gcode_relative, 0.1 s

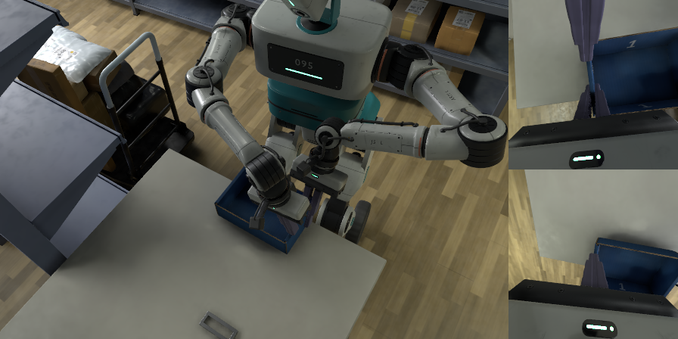R 492 117 929, -11 16 -98, -14 -98 -15, 0. L 428 125 870, 42 -6 -91, -13 -99 0, 8. Base. Camera 946 321 1879, -49 -31 -81, -44 89 -8

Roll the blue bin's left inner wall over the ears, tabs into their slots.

T1 G91 G1 X0.0 Y0.0 Z0.0 A0.0 B0.0 C0.0 S0.5
T2 G91 G1 X0.0 Y0.0 Z0.0 A0.0 B0.0 C0.0 S4.0
